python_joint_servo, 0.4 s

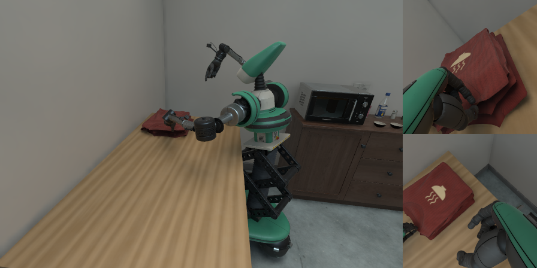R joints 127 27 -71 93 104 -96 114, 462 36 1166, -22 64 -73, 76 -36 -54, 27, tips 15 18 124, 15 76 125, 6 43 74, -10 40 66, -21 39 59. L joints 129 98 -125 113 120 -36 -46, 496 330 856, 23 -23 -95, -72 62 -32, 0, tips 16 -38 122, 17 -55 123, 6 -43 71, -10 -40 63, -21 -39 57. Torso joints 165. Base. Camera -498 1199 1434, 59 -69 -42, -75 -66 4
right.servo_j([2.224, 0.480, -1.231, 1.618, 1.821, -1.676, 1.991])
right.gripper.move(0.027)
right.move_thumb(0.015, 0.018, 0.124)
right.move_index(0.015, 0.076, 0.125)
right.move_middle(0.006, 0.043, 0.074)
right.move_ring(-0.010, 0.040, 0.066)
right.move_little(-0.021, 0.039, 0.059)
left.servo_j([2.260, 1.717, -2.187, 1.974, 2.102, -0.632, -0.796])
left.gripper.move(0.000)
left.move_thumb(0.016, -0.038, 0.122)
left.move_index(0.017, -0.055, 0.123)
left.move_middle(0.006, -0.043, 0.071)
left.move_ring(-0.010, -0.040, 0.063)
left.move_little(-0.021, -0.039, 0.057)
torso.move(0.165)
base.move(0.000, 0.000, 0.000)

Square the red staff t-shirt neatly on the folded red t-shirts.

right.servo_j([2.225, 0.479, -1.231, 1.617, 1.821, -1.676, 1.991])
right.move_index(0.015, 0.077, 0.125)
right.move_ring(-0.010, 0.040, 0.065)
left.servo_j([2.269, 1.750, -2.211, 1.975, 2.180, -0.605, -0.895])
left.move_thumb(0.015, -0.042, 0.121)
left.move_index(0.017, -0.051, 0.122)
left.move_middle(0.006, -0.044, 0.066)
left.move_ring(-0.010, -0.040, 0.058)
left.move_little(-0.021, -0.040, 0.054)
